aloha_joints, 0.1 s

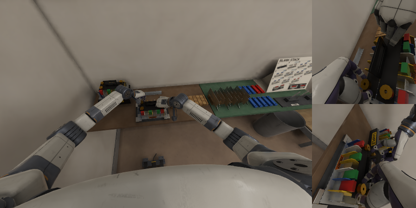R joints 27 31 -46 95 43 -48 -42, 568 -106 105, 43 -11 -90, 28 96 2, 15, tips 16 27 124, 15 69 125, 7 44 68, -10 40 60, -21 40 55. L joints 47 20 -60 71 54 -49 -8, 627 43 104, 1 -1 -100, -68 73 -2, 16, tips 16 -25 124, 16 -68 126, 6 -44 68, -10 -40 60, -22 -40 54. Torso joints 892. Base. Head -7 53. Camera 122 -9 745, 59 -7 -80, -12 -99 0
[0.816, 0.358, -1.039, 1.240, 0.934, -0.858, -0.141, 0.16, 0.016, -0.025, 0.124, 0.016, -0.068, 0.126, 0.006, -0.044, 0.068, -0.010, -0.040, 0.060, -0.022, -0.040, 0.054, 0.472, 0.541, -0.796, 1.653, 0.750, -0.839, -0.740, 0.15, 0.016, 0.027, 0.124, 0.015, 0.069, 0.125, 0.007, 0.044, 0.068, -0.010, 0.040, 0.060, -0.021, 0.040, 0.055, 0.892, 0.000, 0.000, 0.000, -0.119, 0.930]

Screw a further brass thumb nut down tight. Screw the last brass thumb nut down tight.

[0.735, 0.318, -0.979, 1.344, 0.509, -0.968, 0.406, 0.18, 0.016, -0.024, 0.124, 0.015, -0.070, 0.126, 0.006, -0.044, 0.070, -0.010, -0.040, 0.062, -0.021, -0.039, 0.056, 0.593, 0.590, -0.867, 1.512, 1.260, -0.873, -1.327, 0.16, 0.015, 0.025, 0.124, 0.015, 0.069, 0.126, 0.007, 0.044, 0.070, -0.010, 0.040, 0.062, -0.021, 0.040, 0.057, 0.892, 0.000, 0.000, 0.000, -0.119, 0.930]
